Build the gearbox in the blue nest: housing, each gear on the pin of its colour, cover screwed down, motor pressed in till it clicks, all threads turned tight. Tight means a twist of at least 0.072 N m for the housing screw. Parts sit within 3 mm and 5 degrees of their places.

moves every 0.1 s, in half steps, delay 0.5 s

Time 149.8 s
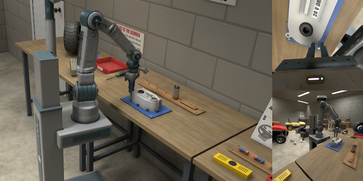C525 R510702684501600500468500405018e453588645

R500500500498378500500
R500500500500378500500
R500500500500378500500
R500500500500380500500
R500500500500380500500
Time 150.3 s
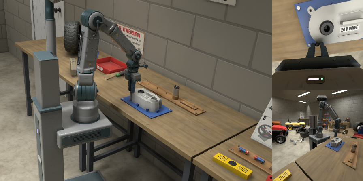C525 R510702684500600500566500425018e455588644

R500500500500380502500
R500498500500378502500
R500500500500378500500
R500500500500378500500
R500500500500380500500
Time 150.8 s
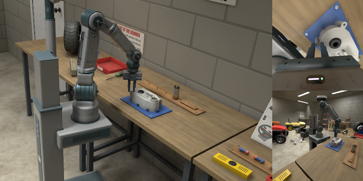C525 R510702684501600500598499519018e455588644

R500500500500388500500
R500500500500426500500
R500500500500468500500
hold
R500500500
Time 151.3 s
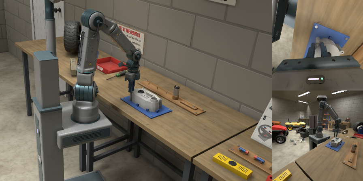C525 R510702684500600500532500595018e455588643

hold
R500500500500526500482
R500500500500570500500
R500500500500606500500
R500500500500618500500
R500500500500620500500
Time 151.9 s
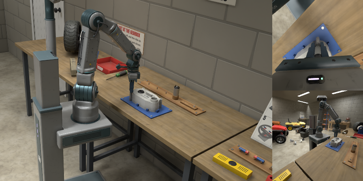C525 R510702684501600500489500599018e455588643

R500500500500622498500
R502500500500622498500
R502500500500620500500
R502500500500620500500
R500500500500622498500
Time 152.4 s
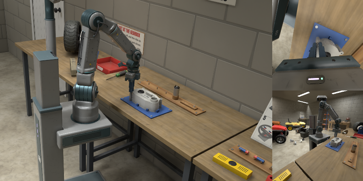C525 R510702684500600500548500588007e455588643

R502500500500622498500
R502500500500622498500
R502500500500622500500
R502500500500620500500
R504500499500620498500
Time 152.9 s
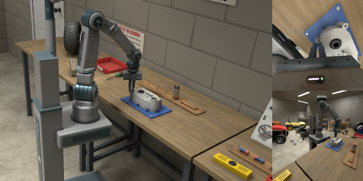C525 R510702684500600500600500503007e455588643

R504500499500622498500
R504500499500622498500
R504500499500622498500
R503500497500620498500
R503500497500620498500
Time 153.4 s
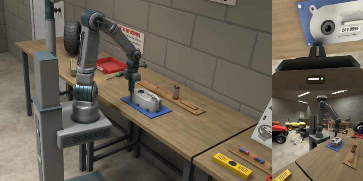C525 R510702684500600500552500415007e455588643

R503500497500622498500
R503500497500622498500
R503500497498622499500e496500507
R503500497498622499500
R503500497498620499500
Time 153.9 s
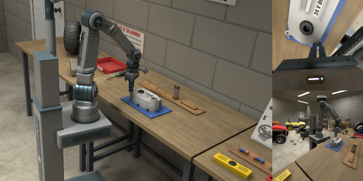C525 R510702685500600500452500412007e455588643

R503500497500620498500
R503500497500602498500
R503500497500568498500
R501500498500538498500
R501500498500528498500
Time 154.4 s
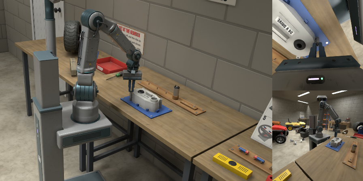C525 R510702685500600500400500498007e455588644

R501500498500526500500e493500512
R501502498498526500500e478504538
R502500500498524500500e465506552
R502500500500526498500e464506546
R502500500500526498500e469506543
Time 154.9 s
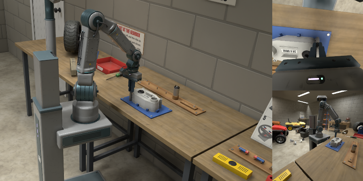C525 R510702684500600500424500565007e455588644

R501500498500532498500e462512555
R501500498498550500500e441528597
R501500498498568499500e421552641
R502500501500568498500e424568650
R502500501500542498500
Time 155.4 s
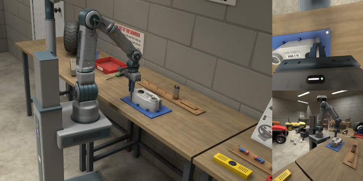C525 R510702684500600500441500581007e450589651

hold
hold
hold
R500500500500454500511e494510516
R500500500500408500500e500498498
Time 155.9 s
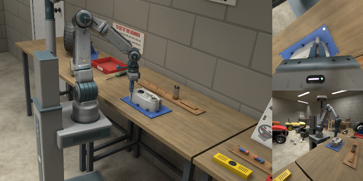C525 R510702684500600500482500598007e436597676

R500500500500380500500
R500500498500378500500
R501500498500378500500
R500500500500380500500e548462408
R500498500500380500500
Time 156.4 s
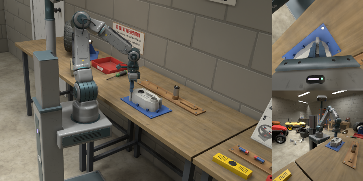C525 R510702684500600500480500598018e434600681

R500498500500380502500
R500500500500380500500e553482421
R502500500500380500500
R500500498500380500500
R500500500500380500500
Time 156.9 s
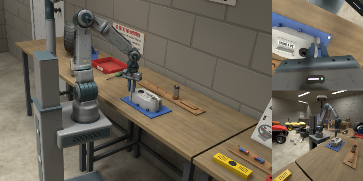C525 R510702684500600500405500532018e441592665

R499500502500380502500
R500500500499380502500
R500500500498380500500
R500500500500380500500
R500500498500380502500
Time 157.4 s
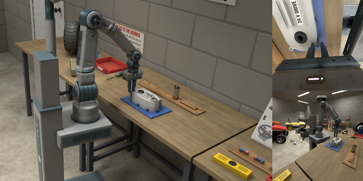C525 R510702684501600500425501434018e452588647

R500500500500380502500
R500500500500380500500
R500500500500380500500
R500500498500378500500
R500500502500378500500
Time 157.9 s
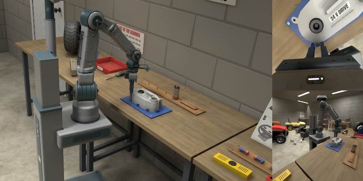C525 R510702684501600500519500402018e454588645

R500500500500380500500
R500500500500380500500
R500500500500380500500
R500500500500378502500
R500500500500378500500
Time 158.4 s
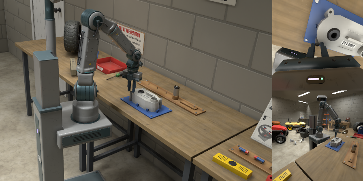C525 R510702684500600500594500467018e455588644

R500500500500386500500
R500498500500426500500
hold
R500500500500494500500
hold
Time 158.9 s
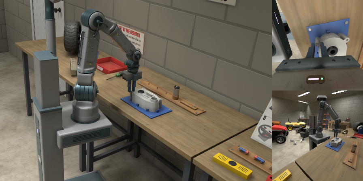C525 R510702684500600500576500565018e455588644

hold
hold
R500500500500546500482
R500500500500590500500
R500500500500614500500
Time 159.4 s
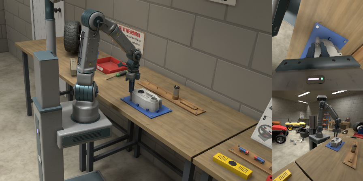C525 R510702684500600500531500595018e455588643

R502500500500616500500
R502500500500618500500
R502500500500616498500
R502500500500616498500
R502500500500616500500
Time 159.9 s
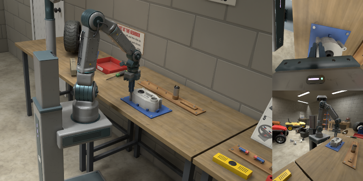C525 R510702684500600500564500576007e455588643

R502500500500616500500
R502500500500616500500
R502500500500616498500
R502500500500616498500
R504500499500616498500
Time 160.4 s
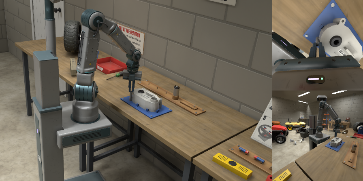C525 R510702684501600500599500486007e455588643

R504500499500616500500
R504500499500616500500
R504500499500618498500
R503500497498618499500
R501500498498616499500
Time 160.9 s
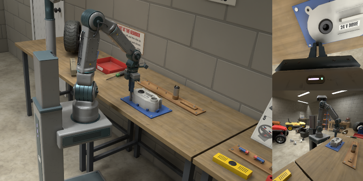C525 R510702684500600500542500409007e455588643

R501500498500616498500e495500505
R501500498500616498500
R500500500500618498500
R502500500500618500500
R500500500500618500500
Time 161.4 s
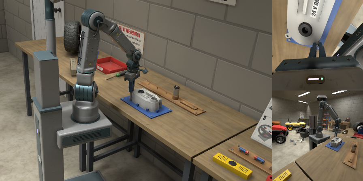C525 R510702684500600500446500416007e455588644

R502500500500616498500
R502500501500616498500
R504500501501610498500
R504500501500574498500
R504500499
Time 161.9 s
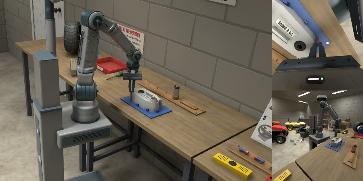C525 R510702684500600500400500501007e455588645

hold
hold
R504500499502500500511
hold
hold
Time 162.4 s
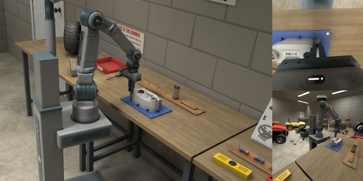C525 R510702684500600500432500573007e454588645

hold
hold
hold
R500492500e494500499
R500486500e491500496
R500482500e487500499
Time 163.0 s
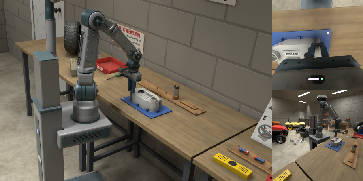C525 R510702684500600501433500574018e455588645

R502482500e482500502
R512472497500494498500e481500505
R526460496500486498500e488500501
R543464491500478500500
R555482491500474500500e591504418
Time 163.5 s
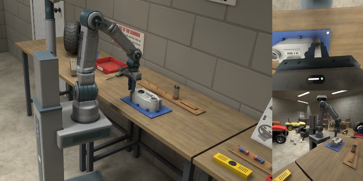C525 R510700684500600500433500574018e454588644

R563494489500470500500e610512411
R577500487500462500500e607522433
R596502487500452500500e612532446
R614504485500446500500
R621504481500442500500
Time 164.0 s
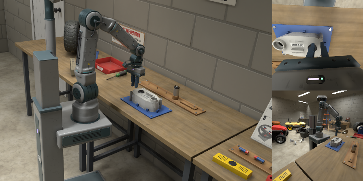C525 R516693683500600500425500566018e453588643

R619506481500442498500
R617510482500442498500
R617516482500442498500e601574465
R616520484500442500500
R616524484502444500500
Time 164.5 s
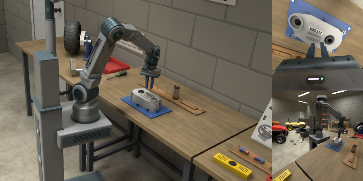C525 R539694680500600500406500533018e481594624

R615528482501444498500
R613532483500444498500
R613532483500444498500
R608530486500446500500
R600526486501452498500
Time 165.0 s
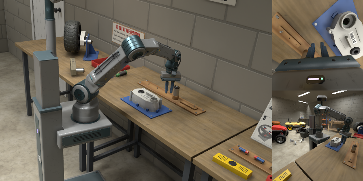C525 R569698676499600500401499483018e508611615

R578520489501462498500
R552512493500474498500
R528504497500486498500
hold
hold
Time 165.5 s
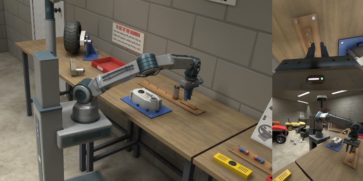C525 R596706671499600500420499439018e527632616

hold
R500500500500500500500
hold
hold
R498510500
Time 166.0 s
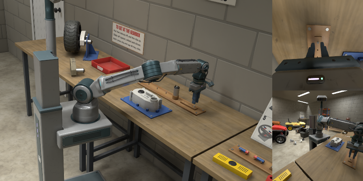C525 R606708670500600500431500427018e533642621

R498520500
R498528500
R498528500
R500518500
R500508500
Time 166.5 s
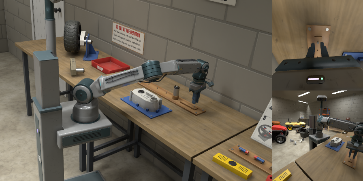C525 R606708670500600500431500427018e533642620

hold
R498500500500500500482
hold
hold
hold
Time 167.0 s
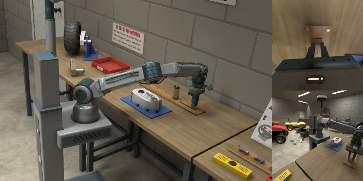C525 R606714670500600500431500427018e534644620

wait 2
R500486500
R500468500
R496438501500498500500
R490418502500494500500
R478410510500486500500
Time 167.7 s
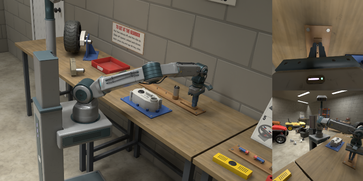C525 R606714670500600500431500427007e534644620

R463420515500476500500
R442442522500464500500
R425462531500454500500
R408482537500444500500
R399496543500438500500
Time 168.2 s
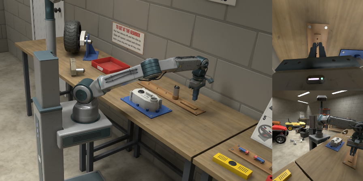C525 R605701671500600500433500426007e532639620

R395502542499436502500
R395504544499434502500
R395504544500434502500
R395504542500434500500
R395504542500436500500
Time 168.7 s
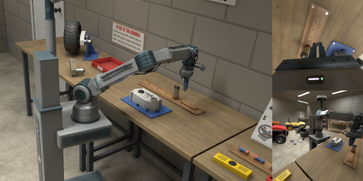C525 R587690678501600500465501406007e524629616

R395504544500436500500
R395502544500436502500e500500500
R399502541500436502500e505504505
R410504536500442502500e509506510
R423504531500452500500e507502513
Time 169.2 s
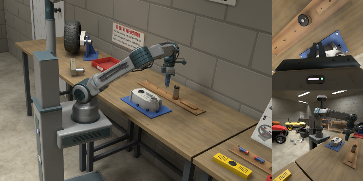C525 R561691688501600500522500402007e518622611

R446502522500466500500e507504513
R466500514500478500500
R485500506
hold
hold
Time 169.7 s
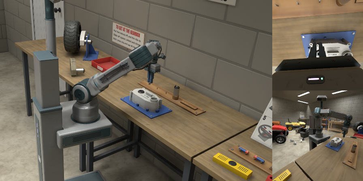C525 R536692698500600501568500427007e518622612

R500500500
hold
R500506500
R498516499
R497526497
R495532497
